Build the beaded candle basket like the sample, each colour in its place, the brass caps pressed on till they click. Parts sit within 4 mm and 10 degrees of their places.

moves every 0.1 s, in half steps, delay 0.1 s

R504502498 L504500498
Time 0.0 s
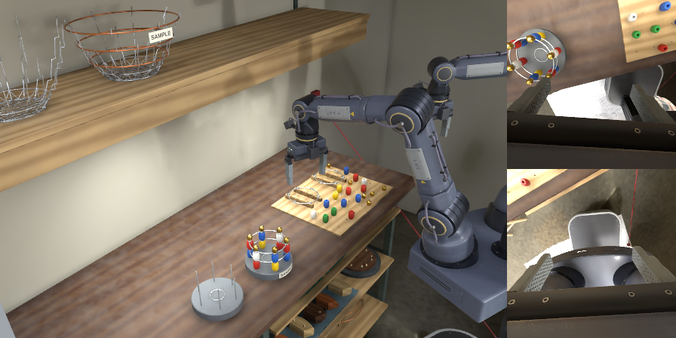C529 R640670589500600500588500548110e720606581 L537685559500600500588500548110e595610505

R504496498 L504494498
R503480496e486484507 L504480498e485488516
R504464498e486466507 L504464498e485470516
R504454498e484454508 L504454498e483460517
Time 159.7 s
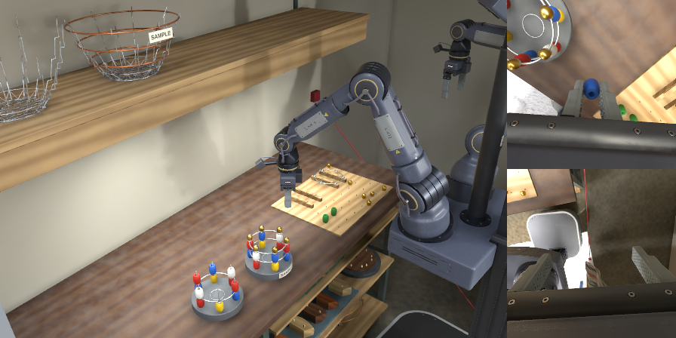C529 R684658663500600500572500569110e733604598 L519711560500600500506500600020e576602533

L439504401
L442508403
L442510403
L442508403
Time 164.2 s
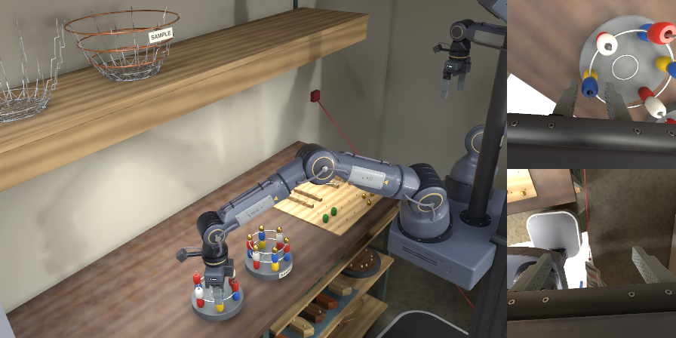C529 R683658663500600500572500569110e733604598 L470732482500600500506500600036e540644507

L507444505500500500540
L513416516500500500540
L526420540500496500540e522446541
L543448571500490500540
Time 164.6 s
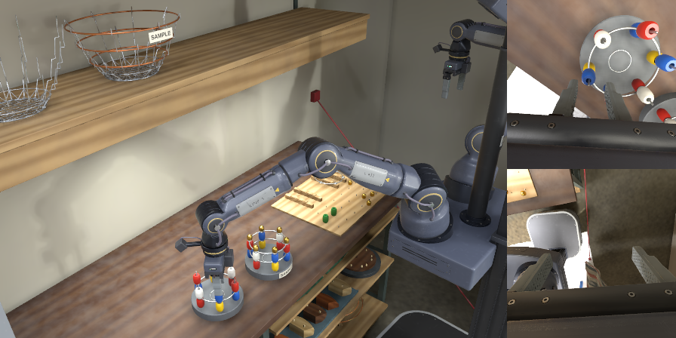C529 R683658662500600500572500569110e733604598 L472719484500600500505500600036e544634510

L556482596500486500540
L561498601500486500529
L561502601500486500500
L561502601500486500500
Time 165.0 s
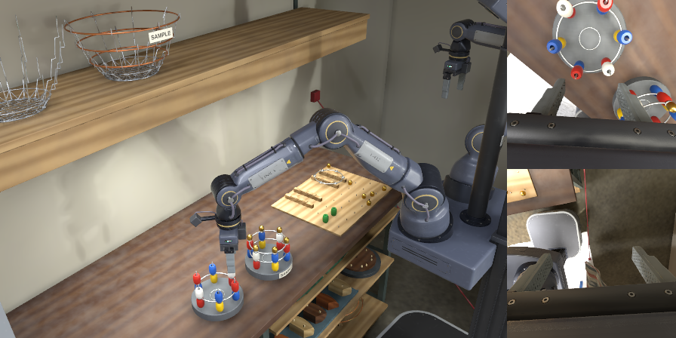C529 R683658663500600500572500569110e733604598 L482715504500600500496500600078e554620521

L559502601500486500500
L559504601500484500500
L559504601500484500500
L561504599500486500500
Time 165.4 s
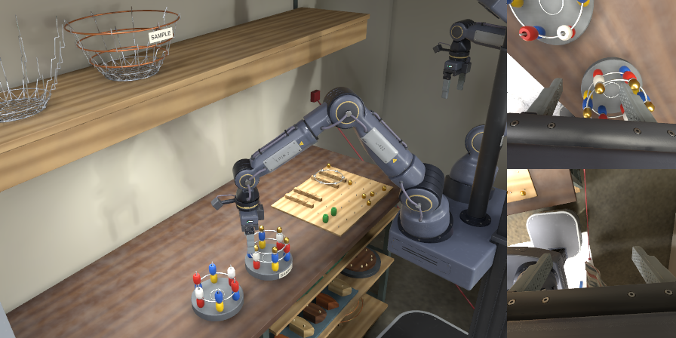C529 R684658663500600500572500569110e733604598 L496715528500600500483500599078e562611529

L559502599502486500500
L559502601502486498500
L559504603500484498500
L559504599500484500500
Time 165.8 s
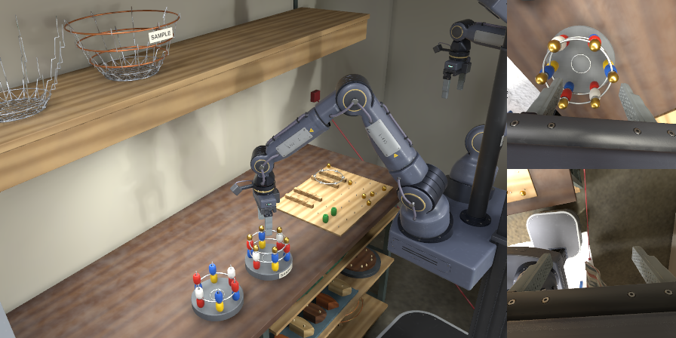C529 R684658663500600500572500569110e733604598 L506716546500600500475500597078e569607536

L559506599500486500500
L559510599500486500500e518508568
L559514599502486500500e517512574
L561516601502484500500e518516576
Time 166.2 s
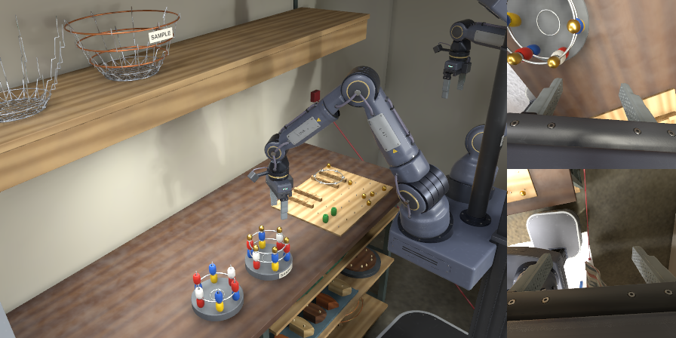C529 R684658663500600500572500569110e733604598 L518717567500600499465500594078e576606547

L559516599500484500500
L559516599500484500500
L557516599502486500500
L557516599502486500500
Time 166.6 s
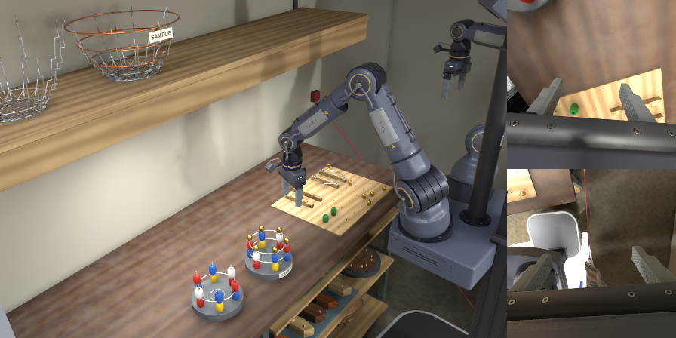C529 R684659663500600500572500569110e733604598 L530720588500600500454500589078e582608559

L558516597500486500500
L558516597500484500500
L559516599500484500500
L559518599502486500500
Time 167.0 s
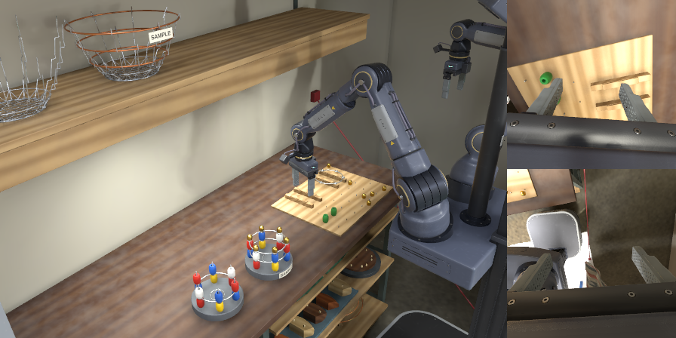C529 R684658663500600500572500569110e733604598 L542724610500600499445501583078e589612572

L558516597502486500500
L556516598502486500500
L557516601500484502500
L556518598500486500500
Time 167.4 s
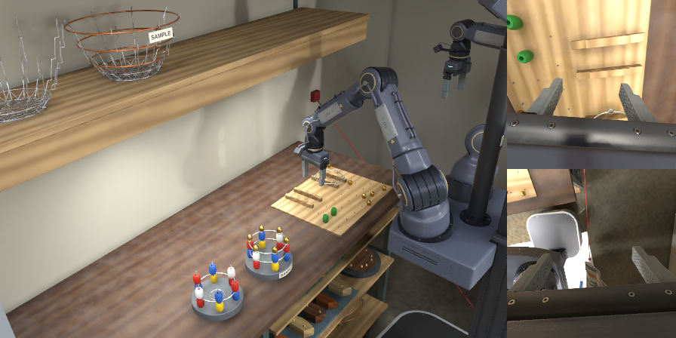C529 R684659663500600500572500569110e733604598 L553727631500600500436500577078e597620584

L558518597502486500500
L556518596502486500500
L553522588502486500500
L544526573502488500500
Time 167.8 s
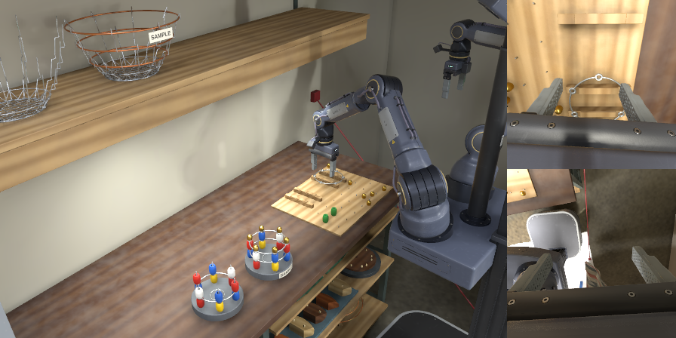C529 R684659663500600500572500569110e733604598 L565730651500600499429500570078e604632594

L534528553502490500500
L517526527
L508518509
hold
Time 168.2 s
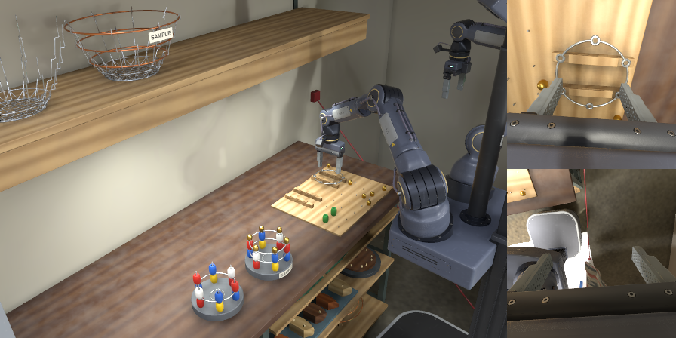C529 R684659663500600500572500569110e734604598 L571736661500600500425500566078e605639599

hold
L499502496
hold
L499512496
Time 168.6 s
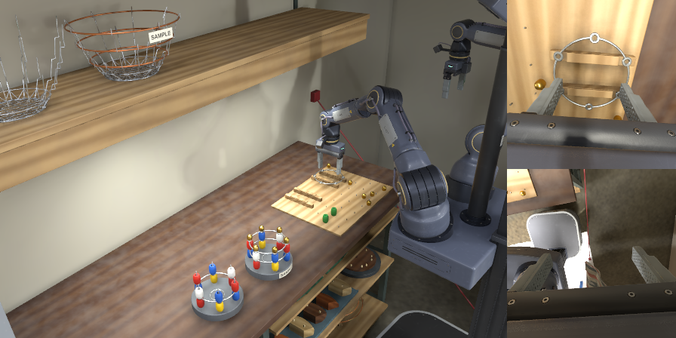C529 R684659663500600500572500569110e733604598 L571737662500600500425500566078e605639599

L501530496500498500500
L501544494
L499542496
L499528494500500500515
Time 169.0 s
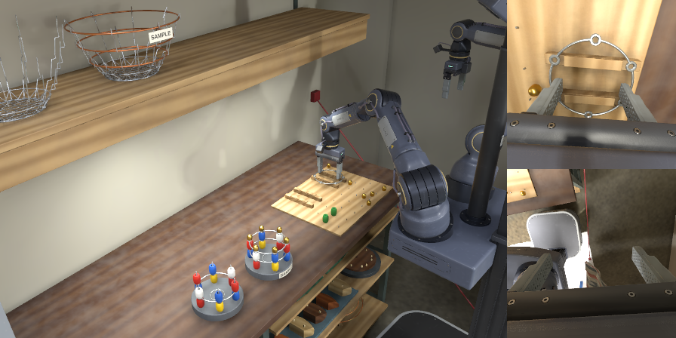C529 R684659663500600500572500569110e733604598 L571744662500600500424500565078e605644601

L501512496
hold
hold
hold
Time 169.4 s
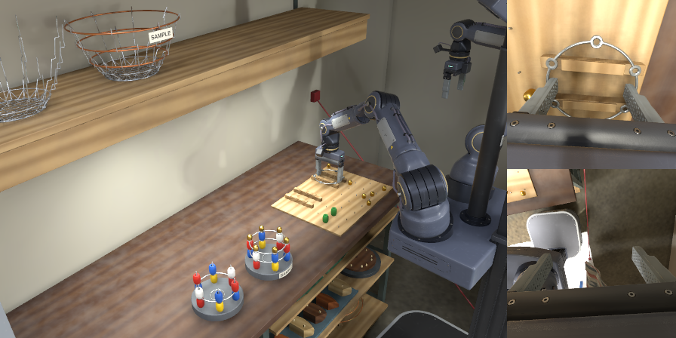C529 R684659663500600500572500569110e733604598 L571745662500600500424501565091e605644601

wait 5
L497502492
hold
hold
hold
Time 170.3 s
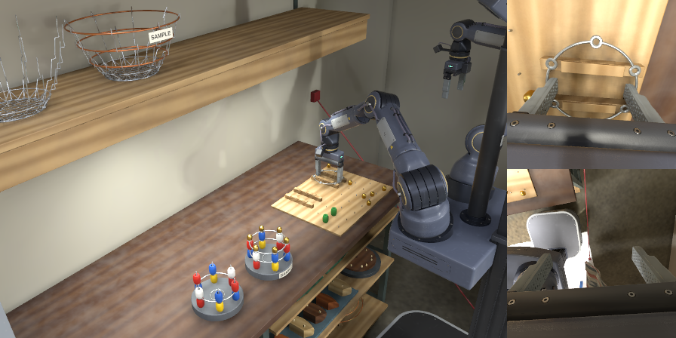C529 R684659663500600500572500569110e733604598 L570745661500600500424500565091e604644601

L501482494
L498460490
L487436476
L473428452
L456438427500502502500
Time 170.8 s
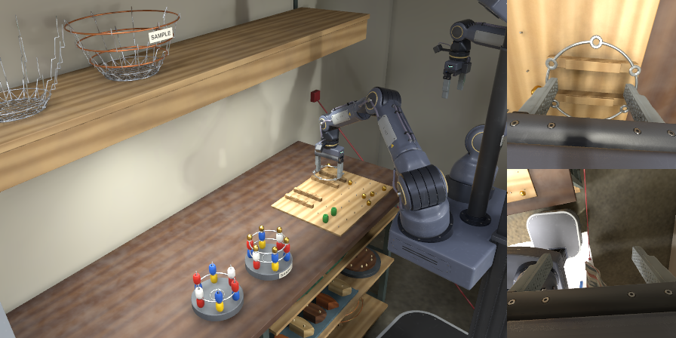C529 R684659663500600500572500569110e733604598 L568734657500600500424500565091e604635596

L445458410
L442474403500502500500e466466468
L439476399
L439478399500502500500
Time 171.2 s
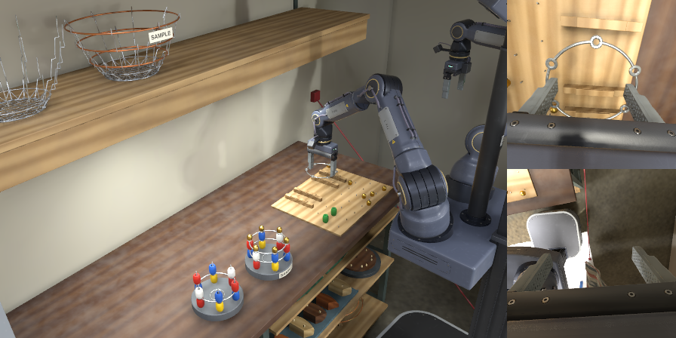C529 R684659663500600500572500569110e733604598 L557727640500600500425500566091e600622587

L440478403
L439480401498502500500
L439478399
L441478399500502500500
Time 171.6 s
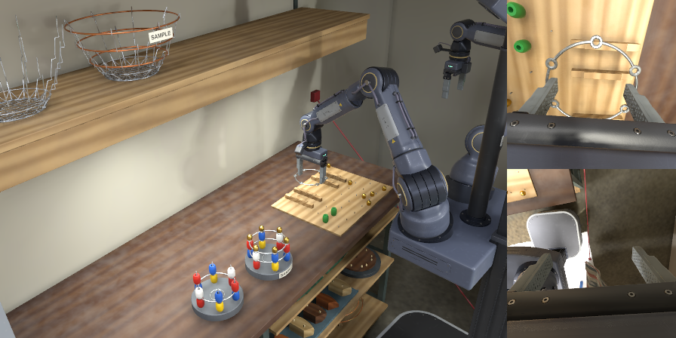C529 R684659663500600500572500569110e733604598 L545723621500600500426500567091e592614576

L441478399500502500500
L441478401
L439478401
L439480399500502500500
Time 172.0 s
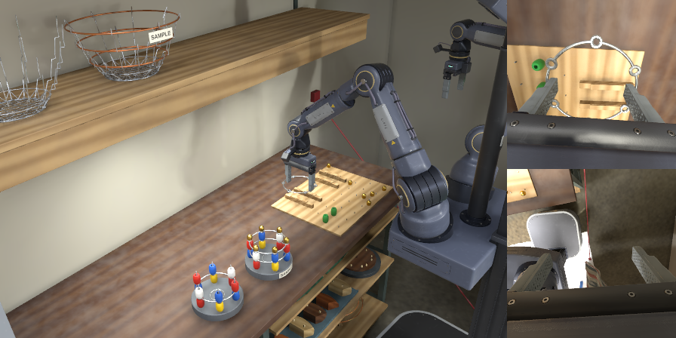C529 R684659663500600500572500569110e733604598 L532718601500600500427500568091e585609564

L441484401
L442488403
L439494399498502500500
L441500401
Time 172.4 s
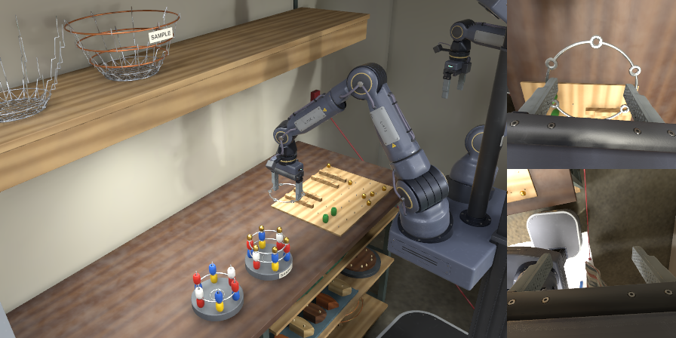C529 R684658663500600500572500569110e733604598 L520715581500600500428500569091e578607554

L441506401
L439508399500502502500
L439508399
L441506401500502500500
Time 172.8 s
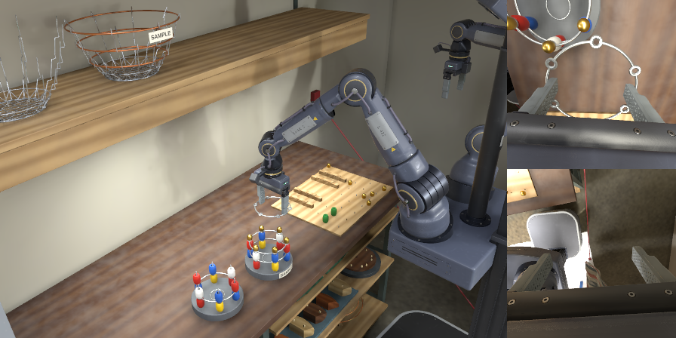C529 R684658663500600500572500569110e733604598 L507716560500600500429500570091e569610546

L441508399
L442510403500502500500
L439510399
L441508401500502502500
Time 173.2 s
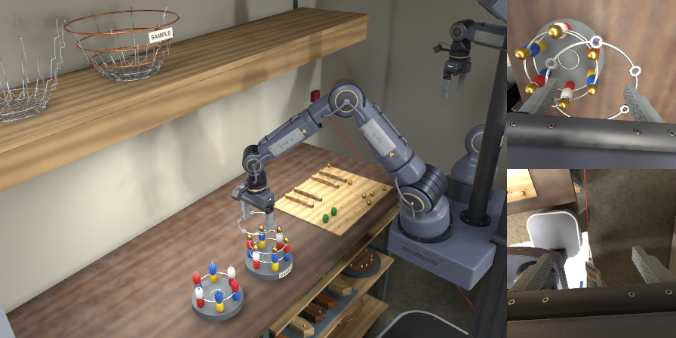C529 R684658663500600500572500569110e733604598 L494717540501600500430500571091e560615538

L442506403
L442508403500502500500
L442508403
L442508403498502500500
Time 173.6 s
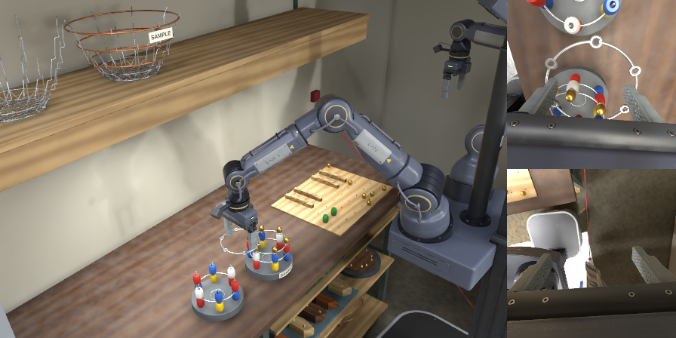C529 R684658663500600500572500569110e733604598 L480719517501600500431500572091e550625530

L444508406498502502500
L452508415500502502500
L461506428
L473504450
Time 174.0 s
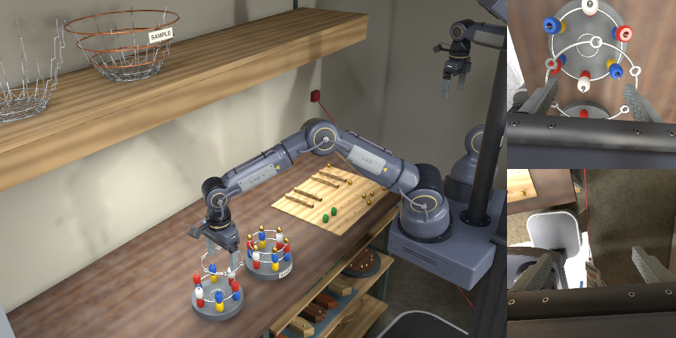C529 R683658663500600500572500569110e733604598 L470720501501600500432500573091e542637520

L484502470
L496500489
hold
L506500499
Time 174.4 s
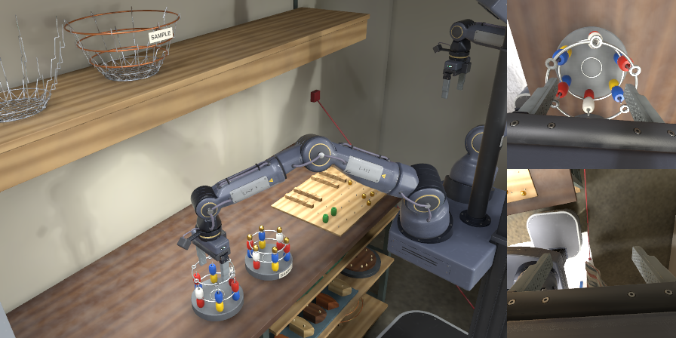C529 R683658662500600500572500569110e733604598 L466721496500600500432500573091e540641517

hold
hold
L504506501
L507516503500502500500
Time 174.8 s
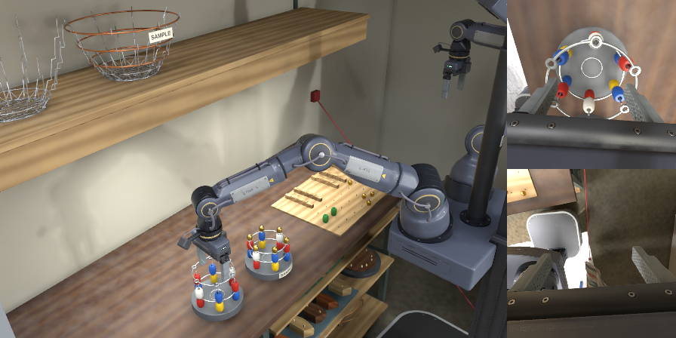C529 R683658663500600500572500569110e733604598 L466721496500600500432500573091e540641517

L509524504
L507528503
L504528501
L504526499
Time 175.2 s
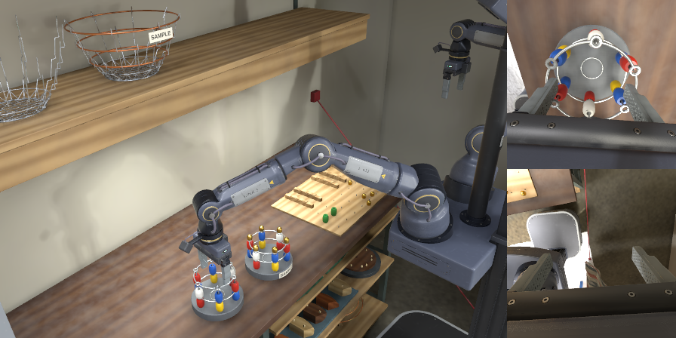C529 R683658663500600500572500569110e733604598 L467726496500600500432500574091e539643518

L506516499
hold
L504500499
L504500499500500500487
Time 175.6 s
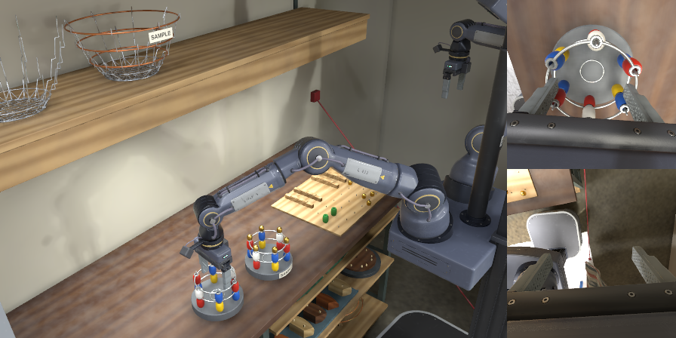C529 R683658663500600500572500569110e733604598 L467728496500600500432500574091e539643518

hold
L504500499
hold
hold
hold
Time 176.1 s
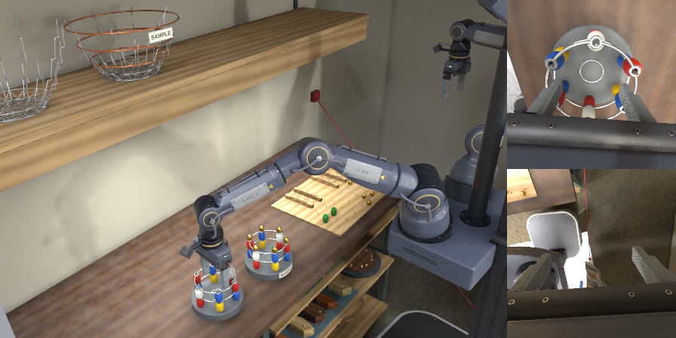C529 R683658663500600500572500569110e733604598 L467728496501600500432500574078e539644518

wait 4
L506500501
L507500503
hold
hold
hold
L504482499
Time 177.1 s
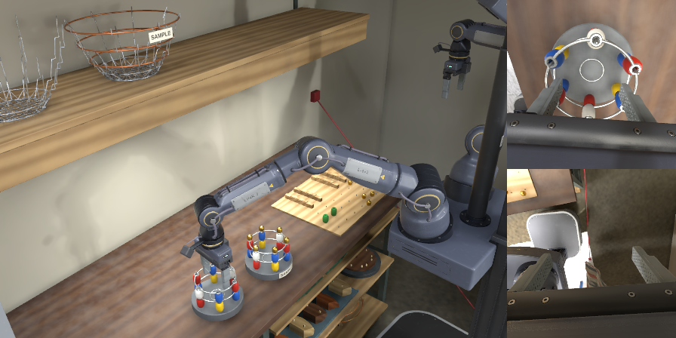C529 R683658663500600500572500569110e733604598 L467728497501600500432500574078e539643518

L506460501500500502460
L521438515500500502460e515466526
L540430531500500500460
L562450552498500500460
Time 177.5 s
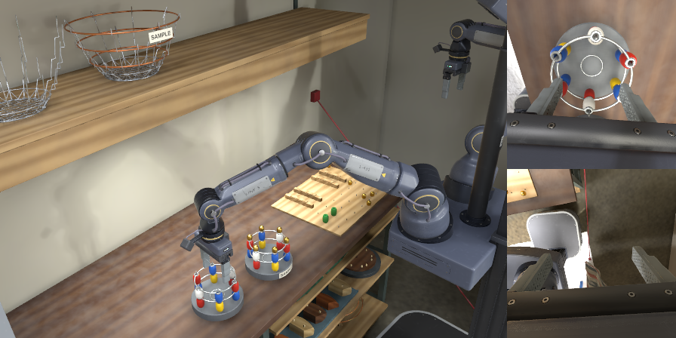C529 R683658662500600500572500569110e733604598 L469719499500600500432500574068e544634521

L581478565498500502469
L590498573496500503500
L590502573496500503500
L589504573496500503500
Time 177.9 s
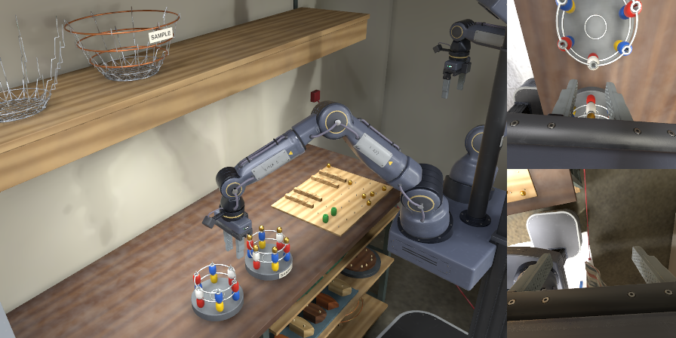C529 R684658663500600500572500569110e733604598 L485715512498600498432500574030e557617529

L590504573496500503500
L588504573496500503500
L588504573
L588504571498500502500
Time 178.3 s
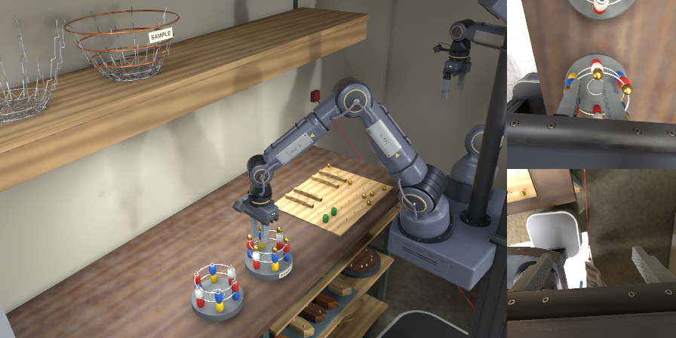C529 R684658663500600500572500569110e733604598 L503715528495600496432500574030e570606533

L590504573496500503500
L589504575496500503500
L587504574496500503500e543486549
L589508575
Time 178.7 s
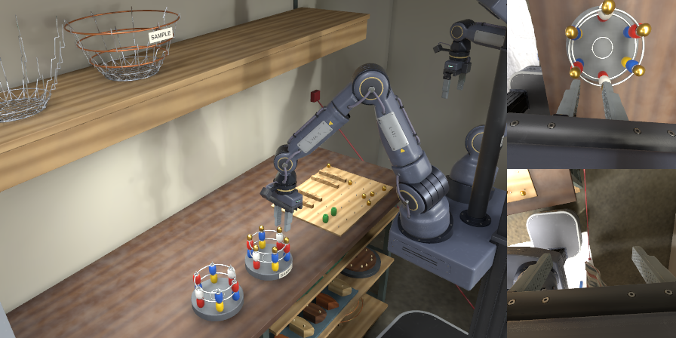C529 R684658663500600500572500569110e733604598 L521716543493600494432500574030e582600537

L588510573496500503500
L588514573
L586516572499500504500
L584518570499500504500
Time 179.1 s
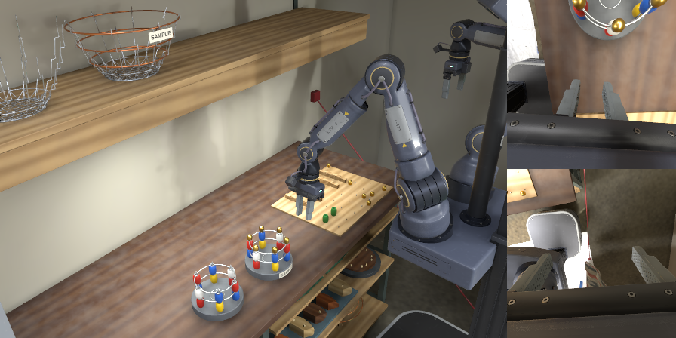C529 R684658663500600500572500569110e733604598 L539719559491599492432500573030e593598546

L584518572496500503500
L586518572496502503500
L588518571
L586518570498500502500
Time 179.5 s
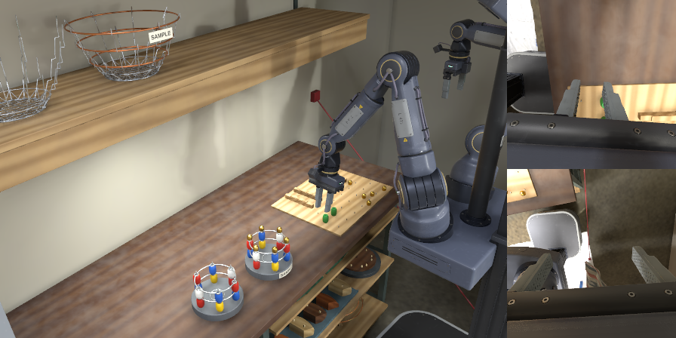C529 R684659663500600500572500569110e733604598 L556722574488599489433500574030e605600558

L586518572498500502500
L584518572496500503500
L584518570
L586520572498500502500
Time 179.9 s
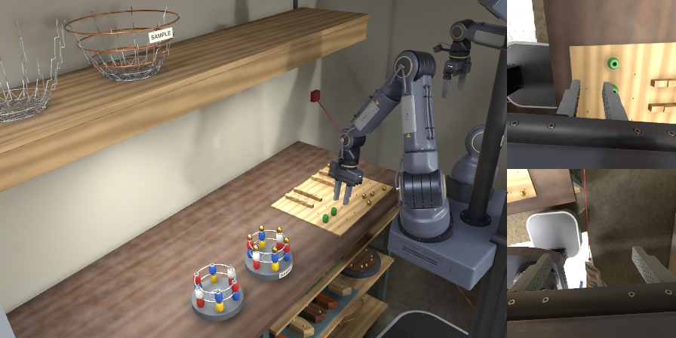C529 R684659663500600500572500569110e733604598 L574726589486598487432500574030e620604568

L586520572498500502500
L586520570498500502500
L584522570498500502500
L572526560498500502500
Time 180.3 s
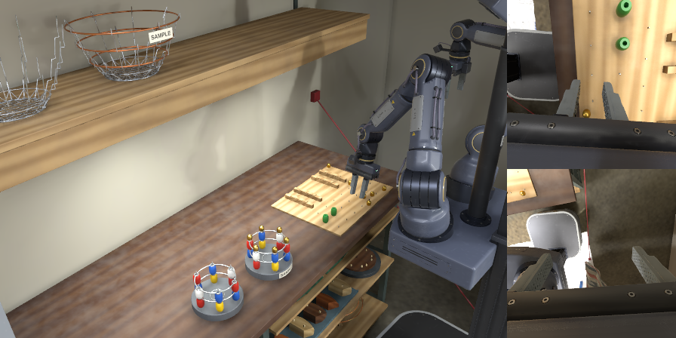C529 R684659663500600500572500569110e733604598 L591730604484598485432500574030e635611575

L557530547498500502500
L536528528
L517524513
L505514503
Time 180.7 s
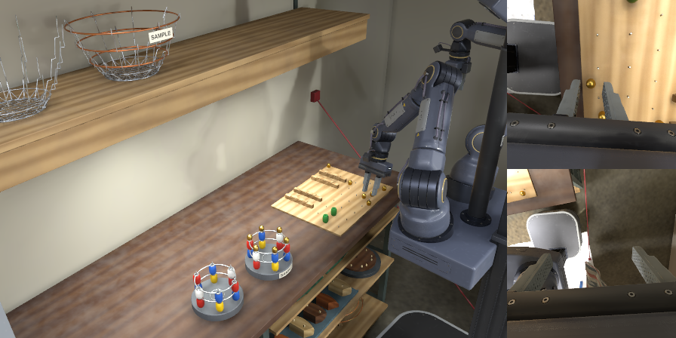C529 R684659663500600500572500569110e733604598 L602735613482597484432500574030e641618580

hold
hold
hold
hold
L499502494
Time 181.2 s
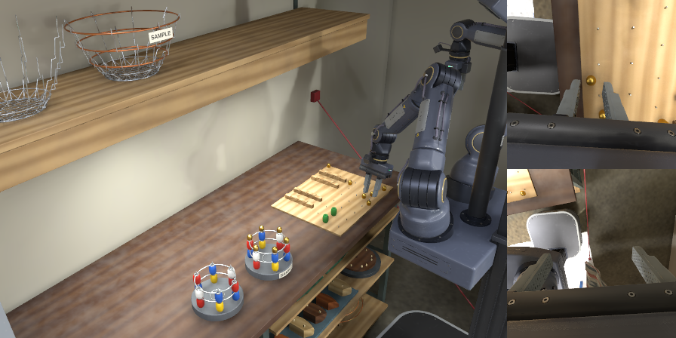C529 R684659663500600500572500569110e733604598 L602736614483597484432500574030e641618580

L497502494
hold
L497500496
hold
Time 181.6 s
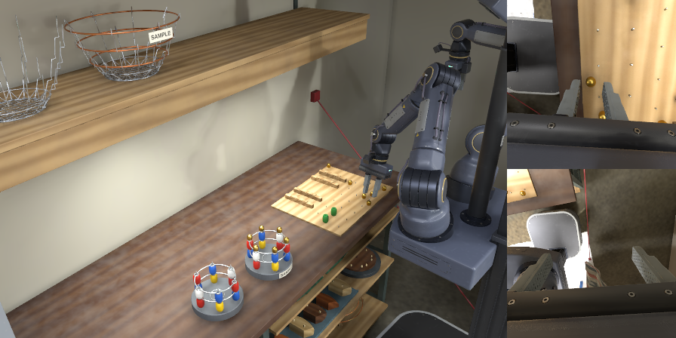C529 R684659663500600500572500569110e733604598 L601736613483597484432500574030e641618580

hold
L502522498
L502542498
L499548496
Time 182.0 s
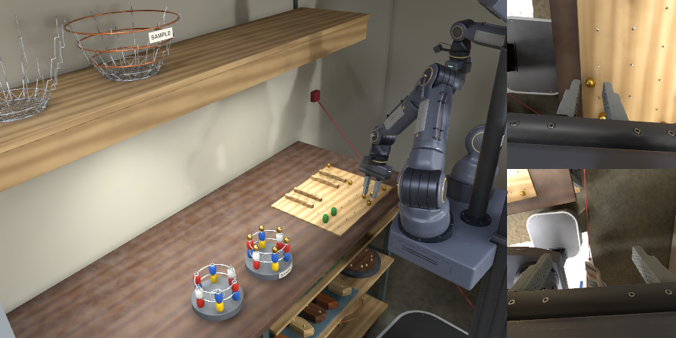C529 R684659663500600500572500569110e733604598 L601740613483597484432500574030e640620582

L499538496
L501522496
hold
hold
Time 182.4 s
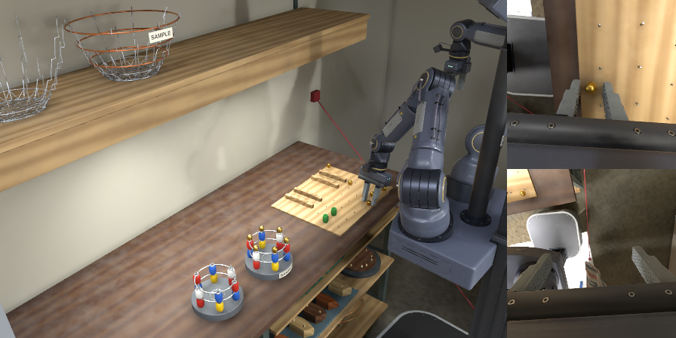C529 R684659663500600500572500569110e733604598 L601745613483597484432500574030e640623585

L500500498500500500470
hold
hold
hold
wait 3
